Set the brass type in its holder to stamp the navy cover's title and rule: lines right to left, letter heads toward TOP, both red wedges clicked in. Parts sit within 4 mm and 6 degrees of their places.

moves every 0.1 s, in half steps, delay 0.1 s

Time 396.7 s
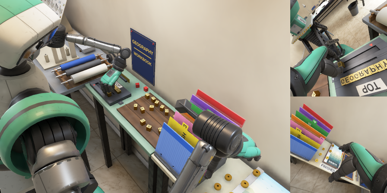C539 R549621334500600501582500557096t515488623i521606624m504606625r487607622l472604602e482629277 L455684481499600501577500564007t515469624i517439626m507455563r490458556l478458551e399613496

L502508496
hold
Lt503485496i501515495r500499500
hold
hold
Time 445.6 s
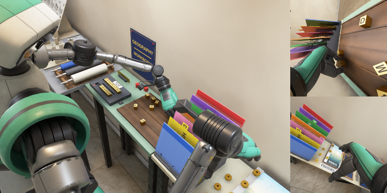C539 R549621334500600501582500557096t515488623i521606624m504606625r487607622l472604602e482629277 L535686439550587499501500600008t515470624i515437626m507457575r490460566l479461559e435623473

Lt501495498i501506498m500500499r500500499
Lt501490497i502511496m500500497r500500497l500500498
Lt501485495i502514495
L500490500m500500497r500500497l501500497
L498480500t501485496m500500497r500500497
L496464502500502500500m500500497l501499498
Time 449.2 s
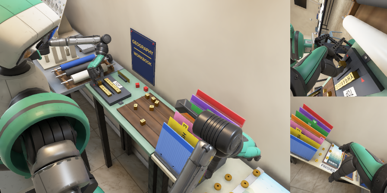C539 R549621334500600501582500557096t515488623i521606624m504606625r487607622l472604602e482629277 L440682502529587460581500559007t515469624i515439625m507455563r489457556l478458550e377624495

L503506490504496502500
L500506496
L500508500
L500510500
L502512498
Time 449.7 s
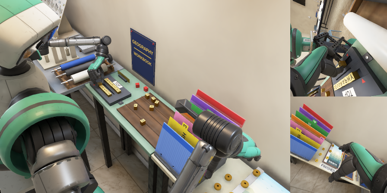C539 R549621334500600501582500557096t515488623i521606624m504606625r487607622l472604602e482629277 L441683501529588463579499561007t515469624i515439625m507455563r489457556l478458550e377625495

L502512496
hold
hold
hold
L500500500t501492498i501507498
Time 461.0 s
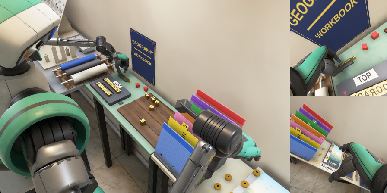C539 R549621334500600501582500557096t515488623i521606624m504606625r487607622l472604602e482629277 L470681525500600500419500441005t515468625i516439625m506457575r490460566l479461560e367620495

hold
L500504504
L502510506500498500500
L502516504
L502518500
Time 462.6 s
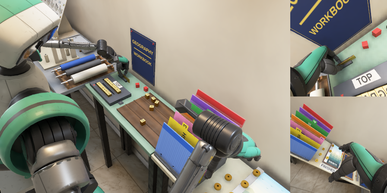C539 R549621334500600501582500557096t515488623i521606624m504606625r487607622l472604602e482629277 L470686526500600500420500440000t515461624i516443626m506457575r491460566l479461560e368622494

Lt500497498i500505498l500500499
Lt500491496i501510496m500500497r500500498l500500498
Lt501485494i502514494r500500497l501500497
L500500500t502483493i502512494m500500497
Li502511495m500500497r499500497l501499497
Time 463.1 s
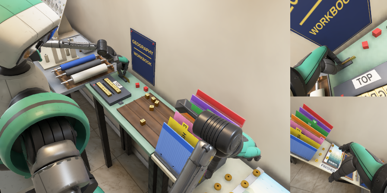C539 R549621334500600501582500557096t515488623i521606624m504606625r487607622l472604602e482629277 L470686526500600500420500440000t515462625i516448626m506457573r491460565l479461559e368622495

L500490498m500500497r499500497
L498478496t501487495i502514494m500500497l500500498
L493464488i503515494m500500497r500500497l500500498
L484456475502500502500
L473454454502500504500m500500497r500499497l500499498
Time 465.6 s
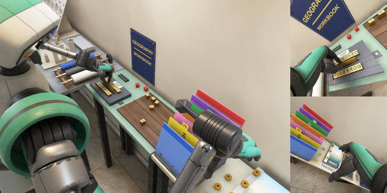C539 R549621334500600501582500557096t515488623i521606624m504606625r487607622l472604602e482629277 L452679496498599511430506429000t515459624i518446626m507455563r489457556l478458551e353613492

hold
hold
L500502500498502502500
L500504502496502502500
L500504502
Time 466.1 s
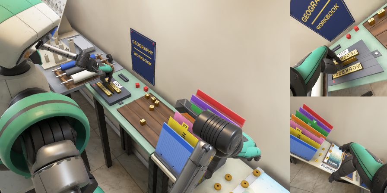C539 R549621334500600501582500557096t515488623i521606624m504606625r487607622l472604602e482629277 L452680496498599510429506430000t516459624i518445626m507455563r489457556l478458551e353613492

L500504500
L500504500
L502504502
L504504502
L504504502
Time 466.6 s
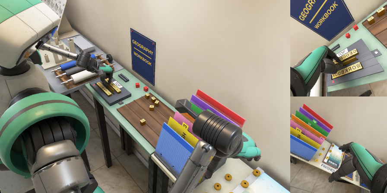C539 R549621334500600501582500557096t515488623i521606624m504606625r487607622l472604602e482629277 L452681496497600509429504430000t516459624i518445626m507455563r489457556l478458551e353613492

L502502500500500502500
L500502498
L500502496498500498500
L500504496496500496500
L498504500491500493500
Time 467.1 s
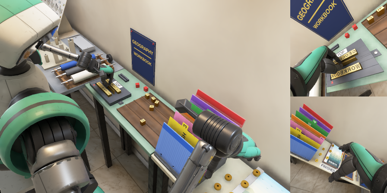C539 R549621334500600501582500557096t515488623i521606624m504606625r487607622l472604602e482629277 L452682496497600508429504430000t516459624i518445626m507455563r489457556l478458551e354614492

L496504502489500493500
L496502504492500495500
hold
hold
hold
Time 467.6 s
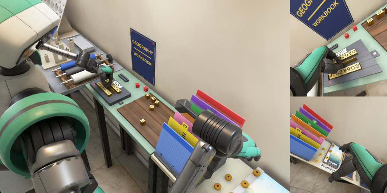C539 R549621334500600501582500557096t515488623i521606624m504606625r487607622l472604602e482629277 L452683496502600502429503430000t516459624i518445626m507455563r489457556l478458551e352612491

L500494498
L500486498
L502480498506500506500
L502482500513500511500t504488495
L504488498511500509500
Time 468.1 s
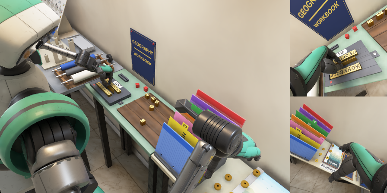C539 R549621334500600501582500557096t515488623i521606624m504606625r487607622l472604602e482629277 L452681496500600504429503430000t516459624i518445626m507455563r489457556l478458551e352612492

hold
hold
L498498500500500502500
hold
hold
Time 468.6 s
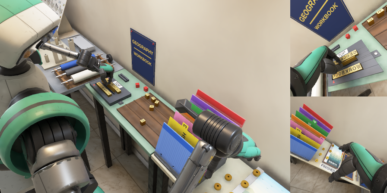C539 R549621334500600501582500557096t515488623i521606624m504606625r487607622l472604602e482629277 L452679496496600508429503430000t517459624i518446626m507455563r489457556l478458551e354614492

L500500500
hold
hold
L500500500
hold
hold
L500500500
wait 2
L496500500500508498500
L494500500500516498500
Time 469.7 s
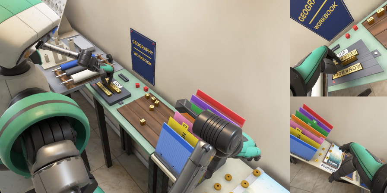C539 R549621334500600501582500557096t515488623i521606624m504606625r487607622l472604602e482629277 L452680496495600508429503430000t517459624i518446626m507455563r489457556l478458551e354614492

L494504500500514498500
L498504500
L502504502
L504502502
L504504502
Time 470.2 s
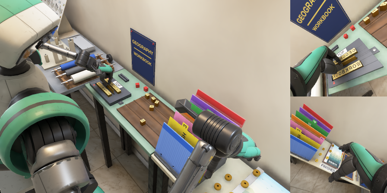C539 R549621334500600501582500557096t515488623i521606624m504606625r487607622l472604602e482629277 L452681496497600509424503436000t517459624i518446626m507455563r489457556l478458551e352612491

L502502502
L502502500
L500502498
L500504496498500498500
L500504496496500496500
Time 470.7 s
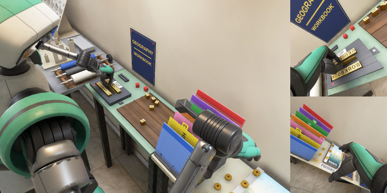C539 R549621334500600501582500557096t515488623i521606624m504606625r487607622l472604602e482629277 L452682496497600508424503436000t517459624i518446626m507455563r489457556l478458551e353613492

L498504500492500495500
L496504502489500493500
L498502502491500493500
hold
L500500500
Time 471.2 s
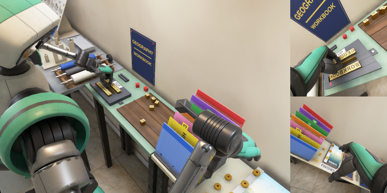C539 R549621334500600501582500557096t515488623i521606624m504606625r487607622l472604602e482629277 L452683496502600502424503436000t517459624i518446626m507455563r489457556l478458551e351611491

hold
hold
L498494500
L498486500502500502500
L502480500509500507500
L504482498513500511500
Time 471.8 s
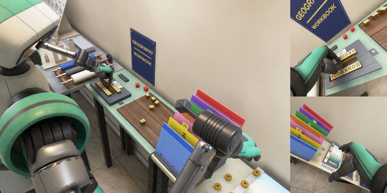C539 R549621334500600501582500557096t515488623i521606624m504606625r487607622l472604602e482629277 L452681496502600503424503435000t517459624i518446626m507455563r489457556l478458551e350610491

L502488498511500509500
hold
hold
hold
L498500498500500498500
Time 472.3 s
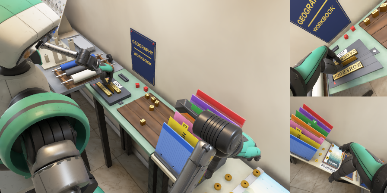C539 R549621334500600501582500557096t515488623i521606624m504606625r487607622l472604602e482629277 L452679496496600509424503436000t517459624i518446626m507455563r489457556l478458551e352612492

L496502498
L496504498
L498506500
L500506502t504488496i501515494
L502504502
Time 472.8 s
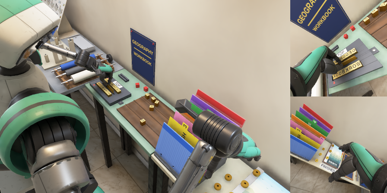C539 R549621334500600501582500557096t515488623i521606624m504606625r487607622l472604602e482629277 L451680496497600509424504436000t517459624i518446626m507455563r489457556l478458551e352612491

L504502502
L504502502502500500500
L502502500
L500504498500500500500
L500504496498500498500
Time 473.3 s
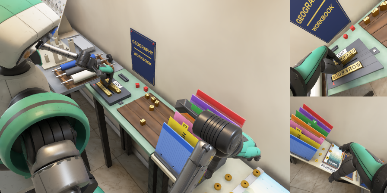C539 R549621334500600501582500557096t515488623i521606624m504606625r487607622l472604602e482629277 L452681496497600510424504436000t518460624i516446626m507455563r489457556l478458551e353613492

L500504496496500496500
L498504500491500493500
L496504502489500491500
L496502504492500495500t502487495
hold
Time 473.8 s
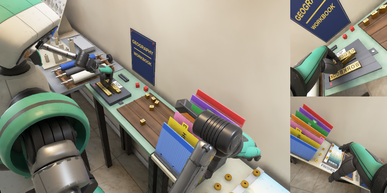C539 R549621334500600501582500557096t515488623i521606624m504606625r487607622l472604602e482629277 L452683496502600504424504435000t518460624i516446626m507455563r489457556l478458551e351611491

hold
hold
L500492500
L500486498t501488496
L502482498508500505500
L502482498513500511500
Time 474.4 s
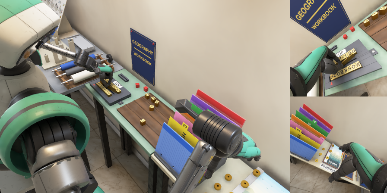C539 R549621334500600501582500557096t515488623i521606624m504606625r487607622l472604602e482629277 L452682496502600503424503435000t517460624i516446626m507455563r489457556l478458551e350610491

L502488498511500509500
L502494500
hold
hold
hold
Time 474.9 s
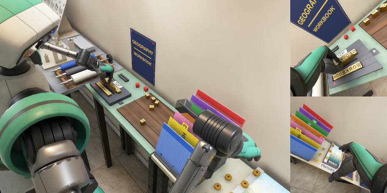C539 R549621334500600501582500557096t515488623i521606624m504606625r487607622l472604602e482629277 L452679496497600509424503436000t517460624i516446626m507455563r489457556l478458551e352612492

L498500500504510502500
L496500500508520501500
L494502500508526501500
L494502498508522501500
L496504500504514502500t500487496i503515494
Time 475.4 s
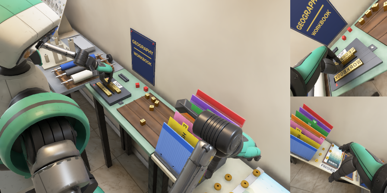C539 R549621334500600501582500557096t515488623i521606624m504606625r487607622l472604602e482629277 L451680496497599514416505447000t517460624i516446626m507455563r489457556l478458551e351610491

L500504500
hold
hold
hold
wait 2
L500498498
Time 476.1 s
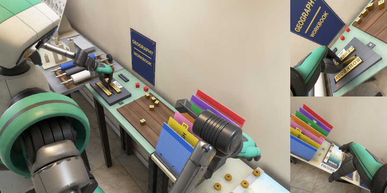C539 R549621334500600501582500557096t515488623i521606624m504606625r487607622l472604602e482629277 L451680496497599516414506450000t516459625i518446626m507455563r489457556l478458551e350610491

hold
hold
L500498500
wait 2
L500500500502478498500t502487495
L500504500504458498500
L502506498502464498500e527526508
L502506500
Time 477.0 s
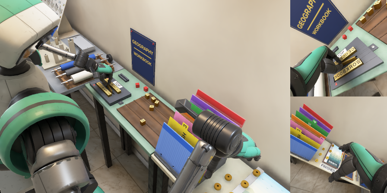C539 R549621334500600501582500557096t515488623i521606624m504606625r487607622l472604602e482629277 L451681496496599516421507439000t516459624i518446626m507455563r489457556l478458551e352613491

L502504502
L500504502
L502504504
L504502504
L504502500
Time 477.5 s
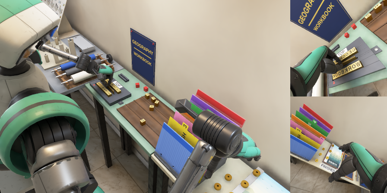C539 R549621334500600501582500557096t515488623i521606624m504606625r487607622l472604602e482629277 L452682497495599516426507433000t516459624i518446626m507455563r489457556l478458551e354614492

L502502496
L500502494498500498500
L500504496496500496500
L498504500492500495500
L498506502489500493500
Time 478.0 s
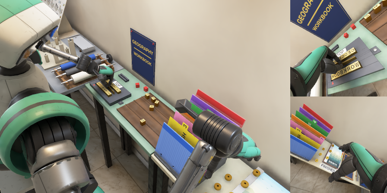C539 R549621334500600501582500557096t515488623i521606624m504606625r487607622l472604602e482629277 L452683496496599515426507433000t516459624i518446626m507455563r489457556l478458551e354615492

L498502502492500495500
hold
hold
hold
Lt501494498i500508497
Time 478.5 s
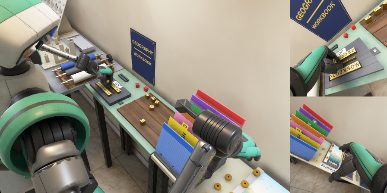C539 R549621334500600501582500557096t515488623i521606624m504606625r487607622l472604602e482629277 L452684496500600509426506433000t516459624i518446626m507455563r489457556l478458551e353613492

Lt501500500i500501500
Lt500501500i500499500
Lt500501500i500498500
Lt500502500i500498500
Lt500503500i500497500
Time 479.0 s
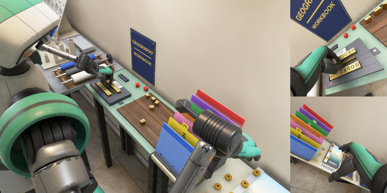C539 R549621334500600501582500557096t515488623i521606624m504606625r487607622l472604602e482629277 L452684496500600509426506433000t516461625i517444626m507455563r489457556l478458551e353613492

Lt500507500i499494500m500502503r500501504l501501503
Lt499509500i498493499m500501504r500501503l500501503
Lt499509500i498492499m500501507r500502507l501502506
Lt499509501i498492500r500501504l500501503
Lt499510501i498493501m500500503l500500503
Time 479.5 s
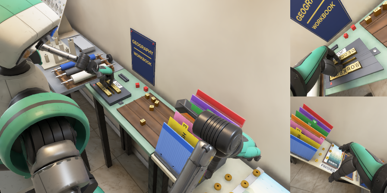C539 R549621334500600501582500557096t515488623i521606624m504606625r487607622l472604602e482629277 L452683496500600509426506433000t516464623i516441624m507456569r490459561l478460555e353613492

L498500498t499510502i498493502m500500502r500500502l500500502
L498498500t499511502i498492502m500500502
L498494500t499512503i498492503r500500502
L502488500t498513503m500500502r500500502l501500501
L506486502500504500500i498493502m499500502
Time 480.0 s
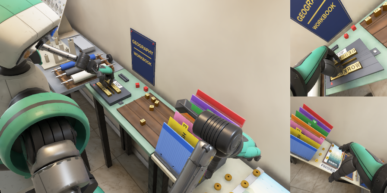C539 R549621334500600501582500557096t515488623i521606624m504606625r487607622l472604602e482629277 L452682496500600509426506433005t515467623i515438625m507456572r490459564l478460558e353613492

L523482506500510502500t499514502i498490501
L547476513502520504500t500509501i500499500m500500501r500500501l500501501
L575474517502530506500t501498499i501502499
L602482523503542508500t501493499i501504499
L616494526505548510500i500503499l501500500
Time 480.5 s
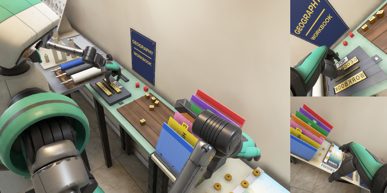C539 R548621334500600501582500557096t515488623i521606624m504606625r487607622l472604602e482629277 L463678499498599511416504446018t515477625i515433626m506456574r490459566l478461559e358616493

L618504528507550508500t500496500
L602514525506544506500t500498500e589526506
L578522519506534504500e572518501
L551526512504522502500
L526526506502512500500
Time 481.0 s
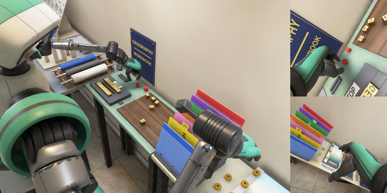C539 R549621334500600500582500557096t515488623i521606624m504606625r487607622l472604602e482629277 L488680505496599516402500480012t515472625i515434625m507456574r490459566l479461559e380625495

L508518503
hold
hold
hold
L502504502
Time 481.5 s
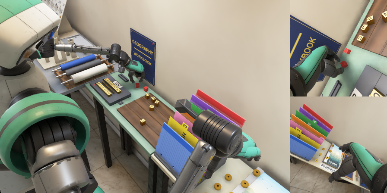C539 R549621334500600501582500557096t515488623i521606624m504606625r487607622l472604602e482629277 L490683505497598517401500483012t515472625i515434625m507456574r490459566l479461559e383627494

L504508502
L504514500
L500518500
L500518500
L500516500t500497500i500502500
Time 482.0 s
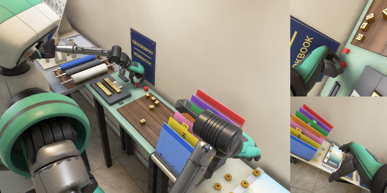C539 R549621334500600501582500557096t515488623i521606624m504606625r487607622l472604602e482629277 L491686506497598517401500483012t515472625i515434625m507456574r490459566l479461559e384628494

L500510500t500495500i501505500
Lt500495500
Li500503500
Lt500495499i500504499
Lt501491497i501508497m500500497r500500497l500500498
L500498500t501488496i502511496
L500490500m500500497r500500497l501500497
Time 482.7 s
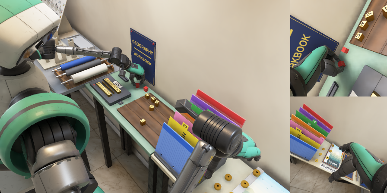C539 R549621334500600501582500557096t515488623i521606624m504606625r487607622l472604602e482629277 L491688506497598517401500483006t515468625i515437625m507456572r490459565l479461558e384629494

L500478500t501488497i502512497m500500497r500500497
L498464500m500500497l501499497
L494454500500498500500m500500497r500500497
L478448506500494500500
L457450511500488502500t501488496m500500497r500499497l500500498
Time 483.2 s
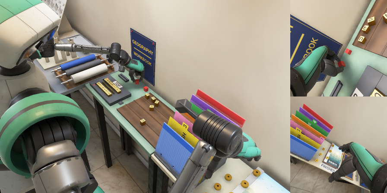C539 R549621334500600501582500557096t515488623i521606624m504606625r487607622l472604602e482629277 L490681506497598517402500482006t515468625i516438626m507456568r490460560l479460555e383627495

L425464519500478502500
L400476525500470500500
L376490533500464500500m500500497r500499498l500499498
L368496533500462502500
L374506531498464502500
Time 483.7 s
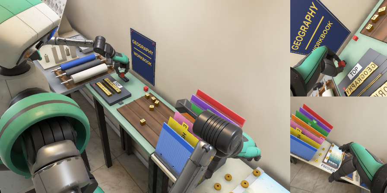C539 R549621334500600501582500557096t515488623i521606624m504606625r487607622l472604602e482629277 L467674512493598516408500460006t515468624i516438626m507456564r490458557l478459552e366618495

L392516528498468502500m500499499r500499499l500499499
L417528520498476502500
L445536514500484502500
L472534506500492502500
L490526503
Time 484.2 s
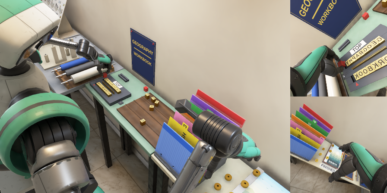C539 R549621334500600501582500557096t515488623i521606624m504606625r487607622l472604602e482629277 L445680517489598514419499441006t515468624i516438626m507455563r490457556l478458551e349607491

hold
L500504500
hold
hold
L502504498504498496500
L504506496505496490500
